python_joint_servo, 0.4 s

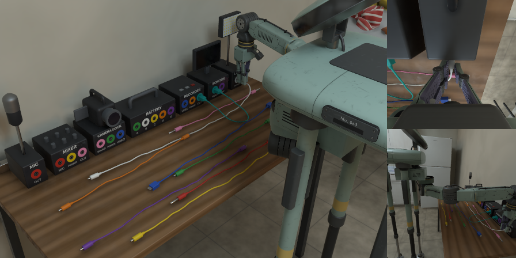R joints 68 100 -89 62 99 -96 -8, 741 -386 55, -1 0 -100, 3 -100 0, 12. Torso joints 576. Base. Camera -337 893 905, 61 -57 -55, -68 -74 0
arm.servo_j([1.188, 1.747, -1.549, 1.074, 1.720, -1.682, -0.132])
arm.gripper.move(0.012)
torso.move(0.576)
base.move(0.000, 0.000, 0.000)

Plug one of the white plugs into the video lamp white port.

arm.servo_j([1.149, 1.744, -1.551, 1.023, 1.707, -1.678, -0.145])
arm.gripper.move(0.000)
